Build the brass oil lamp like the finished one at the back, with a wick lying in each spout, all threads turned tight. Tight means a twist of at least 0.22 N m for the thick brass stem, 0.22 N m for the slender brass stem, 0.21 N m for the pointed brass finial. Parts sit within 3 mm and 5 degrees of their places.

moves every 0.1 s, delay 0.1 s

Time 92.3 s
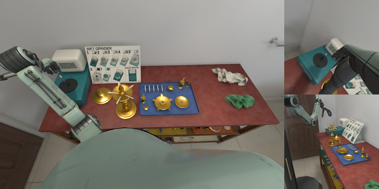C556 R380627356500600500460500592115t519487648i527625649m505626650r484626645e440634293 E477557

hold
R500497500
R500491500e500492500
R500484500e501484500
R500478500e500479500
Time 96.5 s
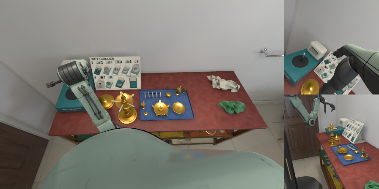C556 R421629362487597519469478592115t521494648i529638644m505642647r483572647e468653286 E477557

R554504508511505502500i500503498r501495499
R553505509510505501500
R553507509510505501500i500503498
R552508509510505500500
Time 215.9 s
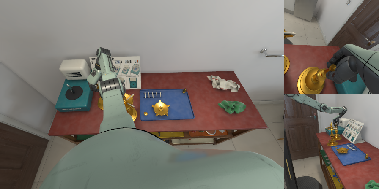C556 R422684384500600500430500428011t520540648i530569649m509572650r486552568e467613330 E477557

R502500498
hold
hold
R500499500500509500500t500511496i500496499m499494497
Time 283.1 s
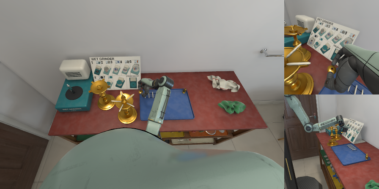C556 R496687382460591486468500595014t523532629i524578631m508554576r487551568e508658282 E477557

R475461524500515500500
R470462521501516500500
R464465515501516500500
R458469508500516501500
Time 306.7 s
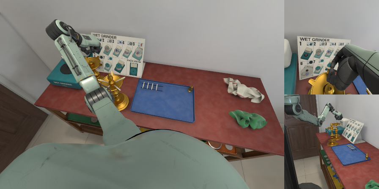C556 R419627414482596521576500565000t523545628i525564631m508553578r487550569e455614317 E528557

R473515501
R482514501
R489512501
R495506501
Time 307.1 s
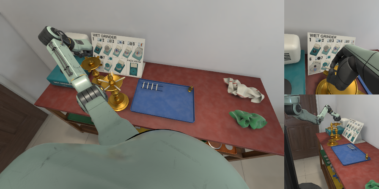C556 R408634415481596522576500565000t523545628i525564631m508553578r487550569e449609316 E528557

hold
hold
R501500500
hold
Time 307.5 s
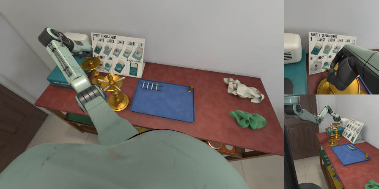C556 R407634415481596522576500565000t523545628i525564631m508553578r487550569e448609316 E528557

hold
R500503501500503500500
R501506501500507500500
R501508501500506500500
R500508501500503500500
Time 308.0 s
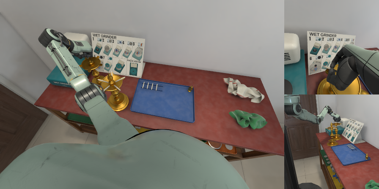C556 R407636415482596523579500561000t523545628i525564631m508553578r487550569e448608316 E528557

R500507500
R501505500
hold
hold
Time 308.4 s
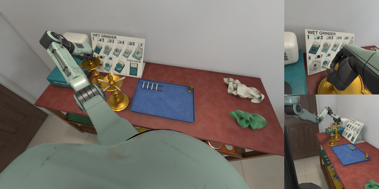C556 R407639415483596524581500559000t523545628i525564631m508553578r487550569e448607316 E528557

hold
Rt501503499i500498499r500501500
R500499500t500501500i500499500r500501500
R500498500t500499500i500501500r500499500
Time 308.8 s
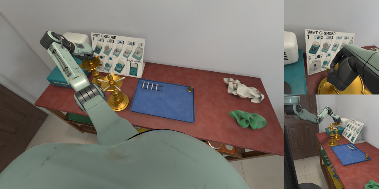C556 R407639415483596524581500559000t523545628i525565631m508553578r487551569e448608316 E528557

R500497500r500499500
R500494499t500499500i500501500
R500489499t500498500i500503500m500500502r500500502
R500483500t500495500i499507500m500499505r500499505
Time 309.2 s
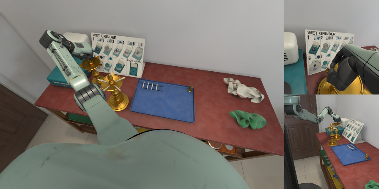C556 R407637415483596524581500559000t522544629i525566631m508553578r487550569e447607316 E528557

R501478500t500494500i499508500m500500507r500499507
R507473498500501500500m500500507r500499507
R514470496501502501500t500498500m500500506r500500505
R523473492503503501500m500499504r500500503
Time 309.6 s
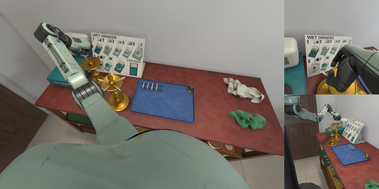C556 R408628415483596524581500559005t522539628i524573631m508553585r487549576e447604317 E528557

R531478489504503501500m500500503r500500502
R536482488504503501500
R540486487505504502500
R544490485506504502500
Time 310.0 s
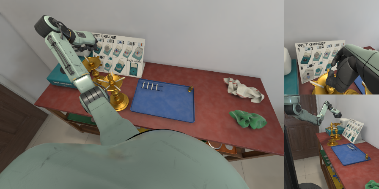C556 R421617411482594530583498555006t522538629i524574631m508553589r487548579e452613316 E528557

R548494484506504501500
R550497484506505500500
R550500484506506500500
R550504484506507500500
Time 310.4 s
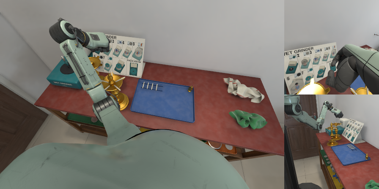C556 R441614405481590540587496550006t522538629i524574631m508553589r487548579e461626312 E528557

R549508485506507500500
R549511486505508499500
R549514488504508499500
R548518490503508499500
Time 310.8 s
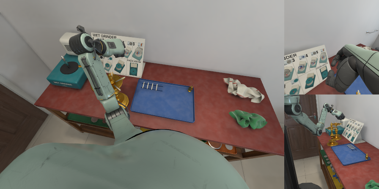C556 R464616398486585550591492540006t522538629i524574631m508553589r487548579e472638306 E528557

R547521491501508499500
R546523493499508499500
R545525495498508499500
R544527497497508499500
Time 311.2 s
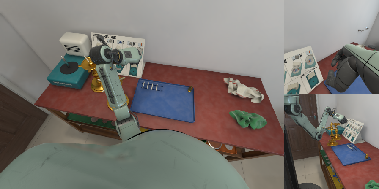C556 R487627394493585553596491527006t522538629i524574631m508553589r487548579e486648298 E528557

R542529500496508500500
R540532501494509501500
R538535502493509501500
R535536503492509501500
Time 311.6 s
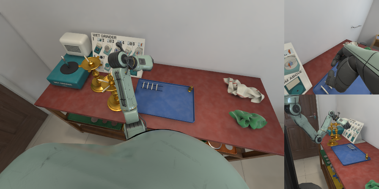C556 R504638394498588548598493517006t522538629i524574631m508553589r487548579e492651296 E528557

R532539503492509502500
R529542503491509502500
R525544503491510502500
R521544503491510502500
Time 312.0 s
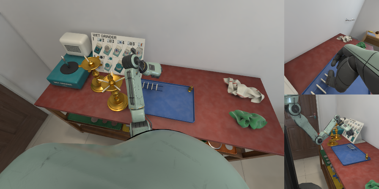C556 R519656395501593537600497504006t522538629i524574631m508553589r487548579e498651296 E528557

R517543502492510502500
R513539501494509502500
R509534500495508501500
R506528499496507501500
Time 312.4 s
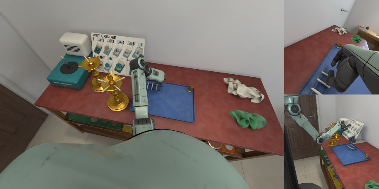C556 R527676395502597525599500490006t522538629i524574631m508553589r487548579e501650299 E528557

R504521500498505500500
R502513500499503500500
R501505500
hold
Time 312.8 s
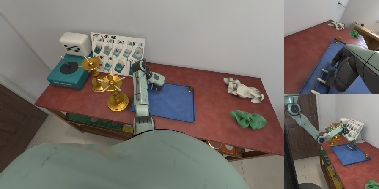C556 R529686395504598520598500481006t522538629i524574631m508553589r487548579e502649301 E528557

R500500500
hold
R499501500500501500500
R499504500500504500500
